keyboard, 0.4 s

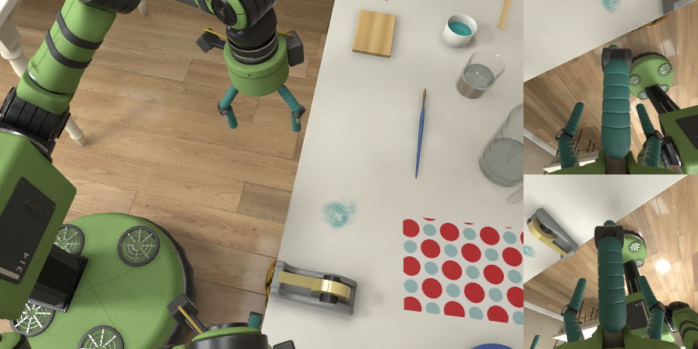R -28 604 3, 0 100 0, -23 0 -97, 102. L 3 580 384, 12 99 -5, -15 -3 -99, 102. Camera 1604, -1 90 43, 100 1 0

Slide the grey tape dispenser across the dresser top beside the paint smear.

L> d10 f40 s78 k7 q9 l12
